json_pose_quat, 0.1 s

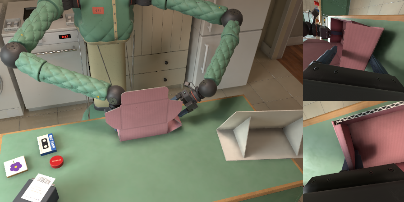R 815 -17 18, 0 0 -100, -5 100 0, 9. L 801 252 75, 4 -83 -55, -3 55 -83, 96. Base. Camera 1851 -89 1092, -74 17 -66, 20 98 3
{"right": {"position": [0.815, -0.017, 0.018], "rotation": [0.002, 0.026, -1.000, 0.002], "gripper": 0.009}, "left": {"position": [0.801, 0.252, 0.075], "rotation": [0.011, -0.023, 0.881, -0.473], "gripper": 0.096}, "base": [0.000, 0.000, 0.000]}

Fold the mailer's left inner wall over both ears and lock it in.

{"right": {"position": [0.814, -0.017, 0.018], "rotation": [0.002, 0.026, -1.000, 0.003], "gripper": 0.000}, "left": {"position": [0.802, 0.238, 0.081], "rotation": [0.011, -0.022, 0.896, -0.443], "gripper": 0.088}}
